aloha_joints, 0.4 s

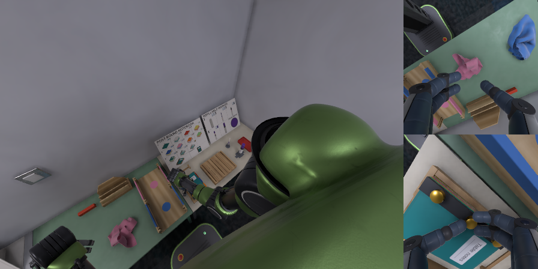R joints -14 6 63 -21 -102 -31, 409 -178 804, 2 1 -100, 69 73 2, 9, tips 0 -15 129, 12 11 131, -12 11 130. L joints 13 -11 129 -26 -87 -143, 402 342 1084, 0 0 -100, 57 82 0, 32, tips 0 25 145, 12 -24 147, -12 -24 147. Torso joints 813. Base. Head -39 50. Camera 93 -47 1814, 50 -40 -77, -62 -78 0
[0.220, -0.189, 2.253, -0.450, -1.512, -2.501, 0.25, 0.000, 0.025, 0.145, 0.012, -0.024, 0.147, -0.012, -0.024, 0.147, -0.245, 0.104, 1.103, -0.362, -1.786, -0.536, 0.07, 0.000, -0.015, 0.129, 0.012, 0.011, 0.131, -0.012, 0.011, 0.130, 0.813, 0.000, 0.000, 0.000, -0.675, 0.873]

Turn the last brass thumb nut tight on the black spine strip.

[0.220, -0.190, 2.255, -0.450, -1.512, -2.502, 0.25, 0.000, 0.025, 0.145, 0.012, -0.024, 0.147, -0.012, -0.024, 0.147, -0.050, 0.135, 1.063, 0.263, -1.843, 0.382, 0.00, 0.000, -0.010, 0.126, 0.012, 0.007, 0.128, -0.012, 0.009, 0.128, 0.813, 0.000, 0.000, 0.000, -0.674, 0.873]
